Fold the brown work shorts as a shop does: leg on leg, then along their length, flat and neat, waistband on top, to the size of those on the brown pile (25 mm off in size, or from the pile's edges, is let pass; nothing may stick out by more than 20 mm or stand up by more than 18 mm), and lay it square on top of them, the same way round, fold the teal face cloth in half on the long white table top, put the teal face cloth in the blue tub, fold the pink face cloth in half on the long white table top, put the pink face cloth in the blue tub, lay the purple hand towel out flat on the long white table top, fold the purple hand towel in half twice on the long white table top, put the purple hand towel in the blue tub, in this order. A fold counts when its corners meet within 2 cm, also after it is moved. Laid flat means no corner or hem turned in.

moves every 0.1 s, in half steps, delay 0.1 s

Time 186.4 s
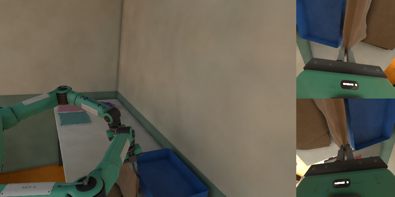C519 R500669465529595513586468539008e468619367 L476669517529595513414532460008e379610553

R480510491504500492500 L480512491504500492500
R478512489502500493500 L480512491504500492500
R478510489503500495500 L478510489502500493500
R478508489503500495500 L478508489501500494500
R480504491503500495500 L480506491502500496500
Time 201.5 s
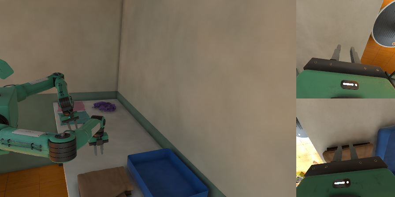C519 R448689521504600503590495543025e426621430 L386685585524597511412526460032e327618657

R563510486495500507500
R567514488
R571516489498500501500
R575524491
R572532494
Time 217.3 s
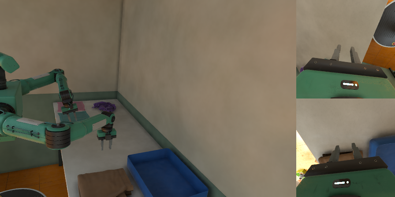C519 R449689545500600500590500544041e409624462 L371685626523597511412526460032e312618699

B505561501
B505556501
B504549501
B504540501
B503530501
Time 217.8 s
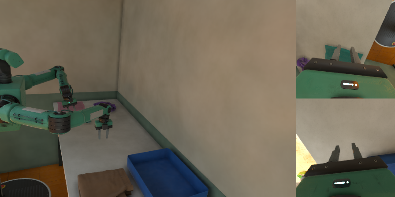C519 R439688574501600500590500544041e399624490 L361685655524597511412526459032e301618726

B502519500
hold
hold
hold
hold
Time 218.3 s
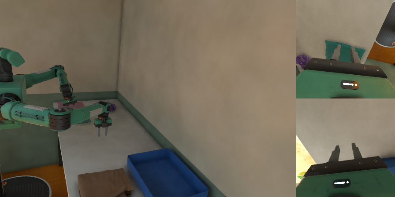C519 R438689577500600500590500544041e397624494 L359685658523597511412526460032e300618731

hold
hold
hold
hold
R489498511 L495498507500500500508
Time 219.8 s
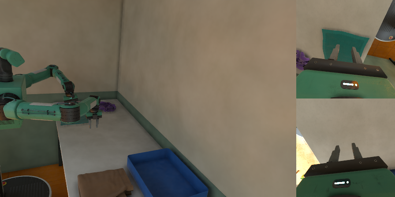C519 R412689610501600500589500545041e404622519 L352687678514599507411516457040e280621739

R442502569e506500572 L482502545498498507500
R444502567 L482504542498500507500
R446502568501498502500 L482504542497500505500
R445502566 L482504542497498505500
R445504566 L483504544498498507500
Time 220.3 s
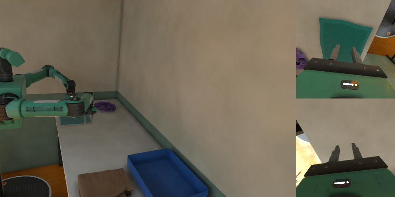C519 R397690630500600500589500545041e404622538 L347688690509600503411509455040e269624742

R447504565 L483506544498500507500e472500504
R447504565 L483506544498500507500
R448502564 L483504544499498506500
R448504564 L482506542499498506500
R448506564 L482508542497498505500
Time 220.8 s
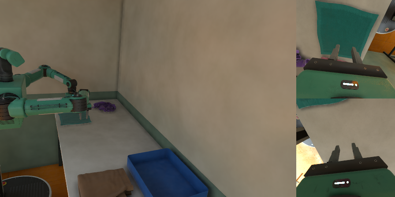C519 R384691646500600500589500545041e402623554 L343690702503600502411503455040e262624743

R447508562500498500500e475504575 L483510544497500505500
R449512561 L485516542500500503500
R451520561 L485524542
R451532561 L485534545
R453540560 L485542545
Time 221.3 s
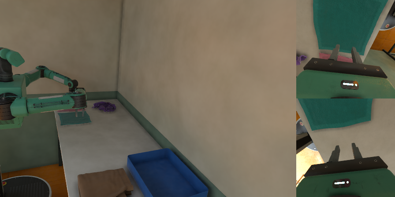C519 R369697666500600499589500546041e393627578 L339697716500600500411500454040e252628744

R455542556 L485546542
R460540549 L487544538
R468532538 L489534529
R479522525 L493522521
R487510510 L496510508
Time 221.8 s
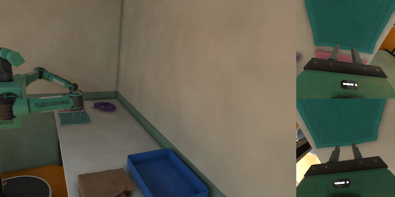C519 R360707679500600499589500546041e385634591 L335707725500600500411500454040e248632744

R496502501
hold
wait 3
R499496496 L499496496
L499494496e504492499
hold
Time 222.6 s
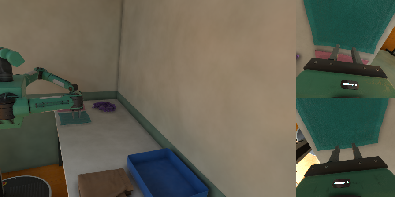C519 R359707679500600500589500546041e385634591 L335708726500600500411500454040e248631744

hold
hold
hold
R500504497 L500506497
R500514497 L498514497
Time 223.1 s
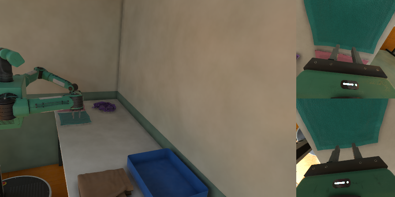C519 R360708679500600500589500546041e385634591 L335708725500600500411500454040e248631744

R499524498 L498524497
R499530498502500499500 L498530497
R498532497 L498532497
R499532496 L498532497
R499526498 L498526497
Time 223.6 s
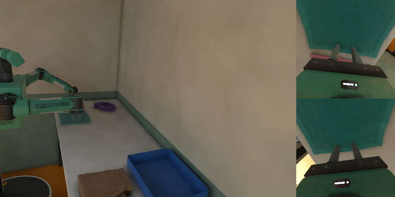C519 R360716679500600500589500546041e384639592 L335716725500600500411500454040e249633744

R499518498 L498518497
L498508497
hold
R500500497501500502500
hold
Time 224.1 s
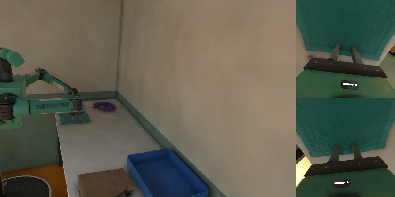C519 R360719679500600500589500546041e384640592 L335719725500600500411500454040e250634744

hold
hold
R500502497
hold
R500502497 L499502496
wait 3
R499504498500500500490 L499502498498500501490
hold
R500502497
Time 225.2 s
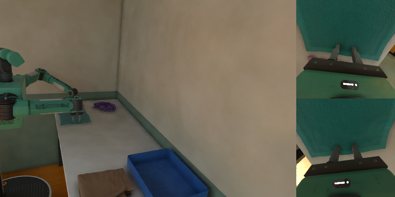C519 R360719679500600501589500546031e384641592 L335719725500600500411500454030e250634744

hold
R499502496499500498490 L498504497500500500490
L498502497500500500490
R499504498500500500500
hold
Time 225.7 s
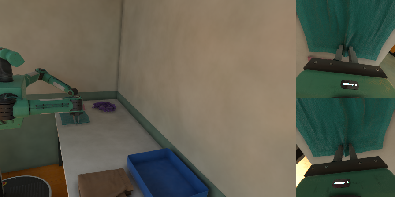C519 R360719679500600500589500546021e384641592 L335719725500600500411500454020e250634744

R500502497500500500490 L499504498500500500490
R499502498500500500490 L499504498500500500490
hold
L498502497
R499504498500500500494 L498502497500500500494
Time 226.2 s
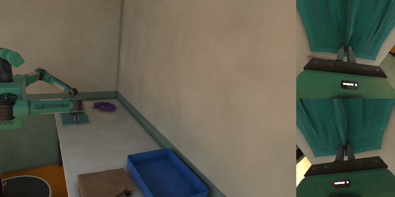C519 R360719679500600500589500546012e384641592 L335719725500600500411500454011e250634744

R498504497500500500494 L499502498500500500494
R500502497
L499504498
hold
R500504497500500500490 L499502498500500500490
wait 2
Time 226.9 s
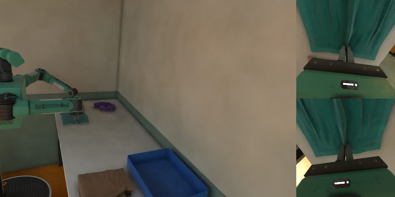C519 R360719679500600500589500546005e384641592 L335719725500600500411500454004e250634744

R500502497
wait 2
R500494497 L499494498
R500484497 L499484498
R498472497 L498472497
R498460497 L498458497
R498452497 L498450497501498502500
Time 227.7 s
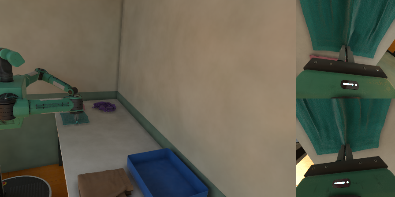C519 R360714679500600500589500546005e385638591 L335714725500600500411500454004e248633744

R498450497 L499450498
R500450497 L500450500
R500450497500498500500 L499450498
R499450496 L499450498e497484500
R499450496 L500448497e497482500
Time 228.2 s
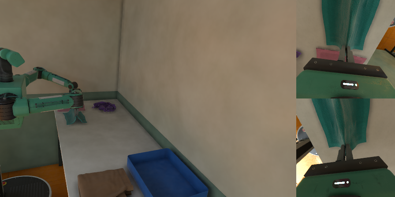C519 R359700679500600500588500547005e386630590 L335700725500600500412500453004e246630744

R502450496500502500500 L502448496e500486500
R502450493 L503450495500502500500e504486499
R502448493 L503450495e507488499
R502452493 L503450495e507490499
R502454493 L503454495
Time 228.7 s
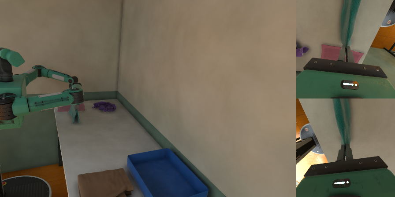C519 R360687678500600501589500546005e386623589 L336687724500600500411500454004e246626744

R502458493500502500500 L503458495
R502464493 L503466495
R501476494 L502476496
L500486497
hold
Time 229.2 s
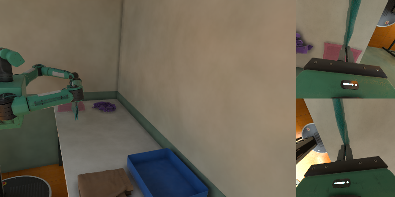C519 R361679677500600501589500545005e386619587 L337679724500600500411500454004e247624744

hold
hold
hold
hold
hold
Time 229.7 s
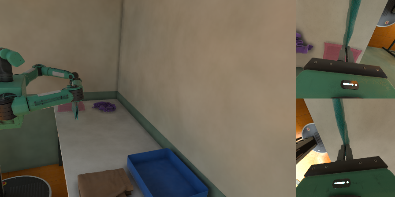C519 R361680677500600500589500545005e386619587 L337679724500600500411500454004e247624744

hold
hold
hold
B501496500
B503488500
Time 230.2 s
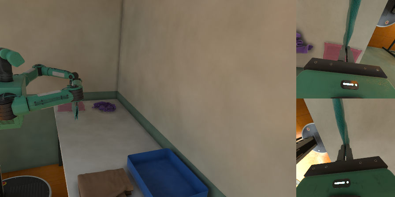C519 R361680677500600500589500545005e387619587 L337680724500600499411500454004e247624743

R501496494 B506480500
R504496492500500500500 B508472500
B510465500
B512459501
B514453501
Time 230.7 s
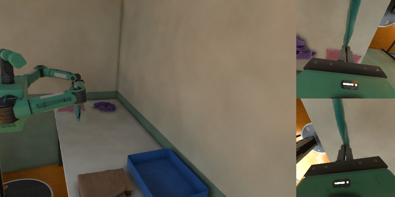C519 R372679664500600500589500545005e398619574 L348679711500600500411500454004e258624731

B515447501
B517442500
B518439500
B518436500
B519434500
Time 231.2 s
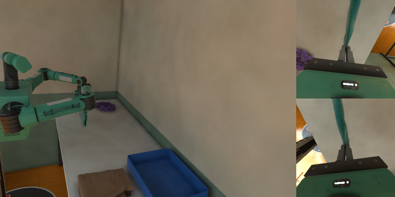C519 R394680639500600500589500546005e420619550 L370680686500600500411500454004e280624706

B520432501
B520432501
B519433500
B519434500
B518437501
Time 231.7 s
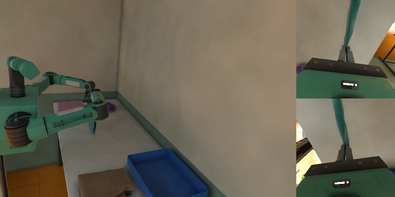C519 R419679611500600500589500546005e445619522 L395680658500600500411500454004e305624677

B517440501
B516444500
B515449500
B513455500
B511462500
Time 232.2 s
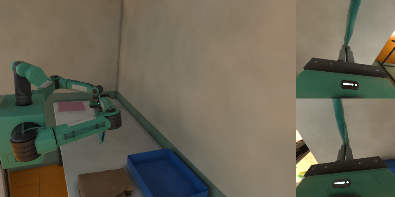C519 R440679588500600500589500546005e465619499 L415679635500600500411500453004e325624654

B509469500
B507476500
B505483500
B503491500
hold
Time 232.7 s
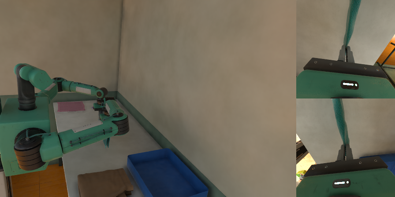C519 R448679579500600500589500546005e474619490 L423679626500600500411500453004e333624645

hold
hold
hold
hold
hold
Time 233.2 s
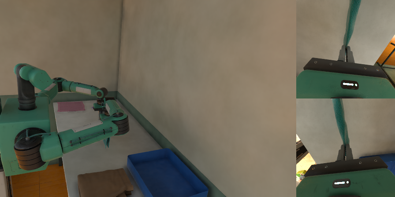C519 R448679579500600500589500546005e474619490 L423680626500600500411500453004e333624645

hold
hold
hold
hold
R509498495 L509498495
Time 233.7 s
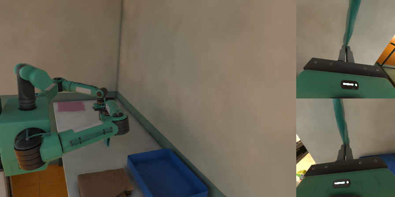C519 R447679579500600500589500546005e474619490 L423680626500600500412500453004e333624645

R519498495502500499500 L522498496502500499500
R532498495500502497500 L535498496503502498500
R542500495502502496500 L545498496502502496500
R548500496 L550500496502502496500
R551502494502502496500 L555502495502502496500
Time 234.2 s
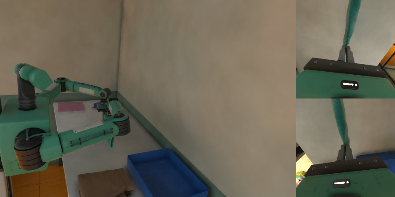C519 R457680579502600501589498545005e476619487 L433680626502600501411502455004e342623645

R554502494502502496500 L558502496502502496500
R554502494502502496500 L556502494504502495500
R551504494502502496500 L555502495504502495500e552492492
R552504492504502495500 L554504494504502495500
R554506494504502492500 L554504494504502492500
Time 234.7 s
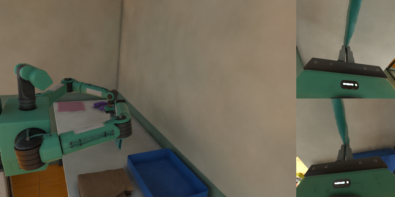C519 R470681578505600502590494543005e477620484 L448681625505600503410506456004e353623644

R555508495505500491500 L555508493504502489500
R552510495507500489500 L552512495504500489500
R546512494506500488500 L546512494504500489500
R536512495503500490500 L536508495505500491500
R523508497502500493500 L524508494505500494500
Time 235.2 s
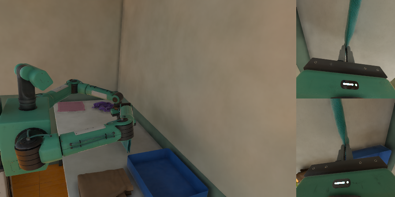C519 R485685577514599507589484543005e480621480 L462685624514599507411516458004e365624642

R512508496504500495500 L512508496504500495500
R502512496504500495500 L503512498502500493500
R498518497504500492500 L498518497503500490500
R495524496505500491500 L495524496504500489500e490504503
R494526495507500489500 L492526496506500488500e490506503
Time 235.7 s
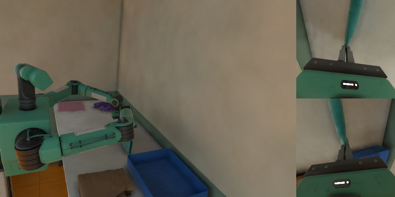C519 R486689577521597510588477542005e481623479 L464690624521597510412523458004e364625642

R492524493506500488500 L492522493506500488500
R487520490507500487500 L485520491506500488500
R479518489507500487500 L479518489507500487500
R473516485507500487500 L475516487506500485500
R472516484506500488500 L473516485505500486500
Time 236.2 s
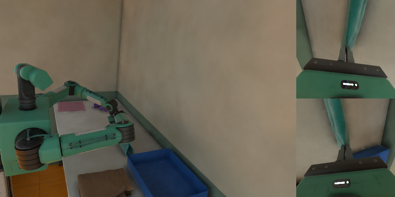C519 R482696575532593516584464540005e482623477 L460696622533593515416536460004e356628644

R473516485506500488500 L472516484506500488500
R475516487506500488500 L473516485507500487500
R476516486506500485500 L475516487507500487500
R476518486506500485500 L477518487506500485500
R476518486507500487500 L477518487506500485500
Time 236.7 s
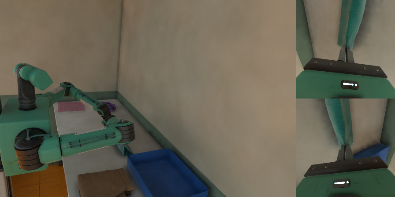C519 R475701571544587521579452538005e482623477 L453701619544587521421549462004e347632645

R477518487507500487500 L477518487507500487500
R477518487507500487500 L477516487507500487500
R477518487507500487500 L477518487505500486500
R477518487506500485500 L477518487506500485500
R477520487506500485500 L477518487507500487500
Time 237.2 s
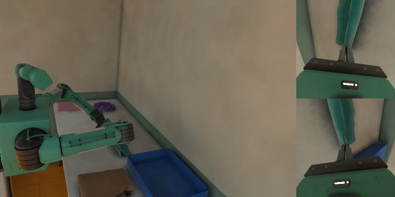C519 R469706569554580526572440534005e481625480 L447706616555580526428560466004e340637646

R477520487506500488500e489510521 L479518489507500487500
R480518488506500488500 L479520489506500485500
R480518488506500485500 L479520489506500485500
R477520487506502485500 L479518489507500487500
R480518488507500487500 L480516488507500487500
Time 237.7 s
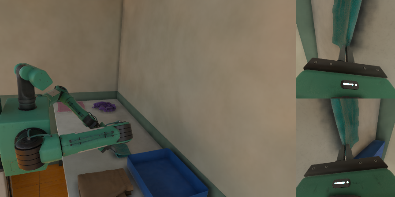C519 R464712566564571530564429530005e478628485 L441712613564570530436571470004e334642645

R484516489506500488500 L481516489506500488500
R485512491505500491500 L485512491504500489500
R489506493504500492500 L489508493
R494504495
R498500497 L498500497502500499500
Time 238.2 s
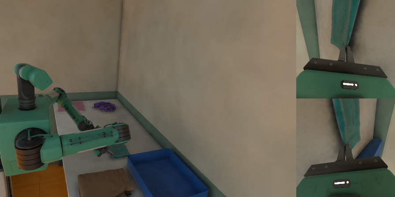C519 R460715564569564533558423528005e476631488 L438715612569565532442576472004e332645645

hold
hold
R500496497501500502510 L502496499500498500510
R502496496501500502520 L502494499500498500520
R502496496 L502494499
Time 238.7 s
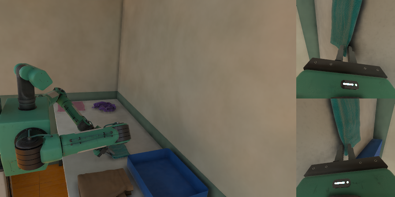C519 R461715564569565533558424527025e476631488 L438715612569564533442577472024e332645645

R500494497 L499494498
R498494497 L499494498e502490503
R495494496 L498494497
R491494495498500501500 L492494493500500503500
R485496491498500504500 L483496491499500506500
